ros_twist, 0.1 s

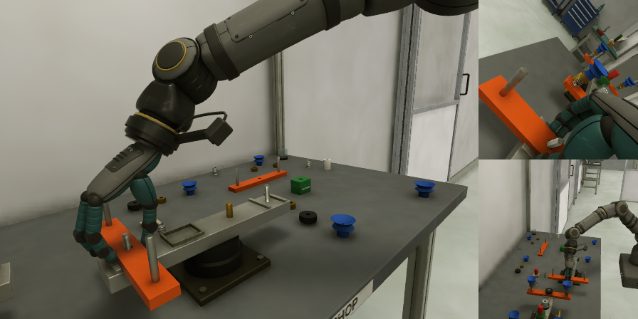R 469 347 85, 3 -2 -100, 0 100 -2, 30, tips 13 17 105, 18 59 105, 4 59 105. Base. Camera 159 423 247, 76 -61 -23, -64 -77 -6

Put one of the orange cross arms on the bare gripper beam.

twist: {linear: {x: 0.028, y: -0.062, z: 0.174}, angular: {x: 0.00, y: 0.00, z: -0.26}}
gripper: {position: 0.041}
thumb: {thumb_x: 0.000, thumb_y: -0.051, thumb_z: 0.000}
index: {index_x: 0.000, index_y: 0.069, index_z: 0.010}
middle: {middle_x: 0.000, middle_y: 0.070, middle_z: 0.000}
cmd_vel: {linear: {x: 0.000, y: 0.000}, angular: {z: 0.00}}
